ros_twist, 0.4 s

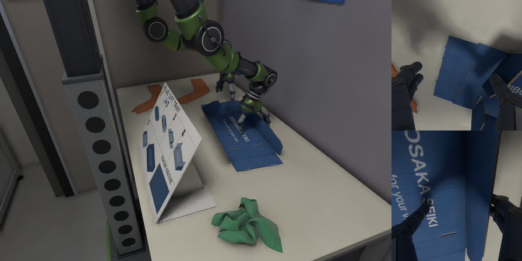R 510 -98 31, 21 -1 -98, 98 -5 21, 99, tips 0 -58 145, 12 58 147, -12 58 146. L 500 194 64, -1 11 -99, 14 -98 -11, 119, tips 0 69 146, 12 -68 147, -12 -68 147. Base. Camera -3 -937 625, 24 81 -53, 95 -30 -4

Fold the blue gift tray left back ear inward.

right_twist: {linear: {x: -0.001, y: 0.002, z: 0.001}, angular: {x: 0.00, y: 0.00, z: 0.00}}
right_gripper: {position: 0.084}
right_thumb: {thumb_x: 0.000, thumb_y: -0.004, thumb_z: 0.002}
right_index: {index_x: 0.000, index_y: 0.000, index_z: 0.000}
right_middle: {middle_x: 0.000, middle_y: 0.000, middle_z: 0.000}
left_twist: {linear: {x: -0.003, y: -0.068, z: 0.000}, angular: {x: 0.01, y: 0.00, z: -0.11}}
left_gripper: {position: 0.120}
left_thumb: {thumb_x: 0.000, thumb_y: 0.000, thumb_z: 0.000}
left_index: {index_x: 0.000, index_y: 0.000, index_z: 0.000}
left_middle: {middle_x: 0.000, middle_y: 0.000, middle_z: 0.000}
cmd_vel: {linear: {x: 0.000, y: 0.000}, angular: {z: 0.000}}
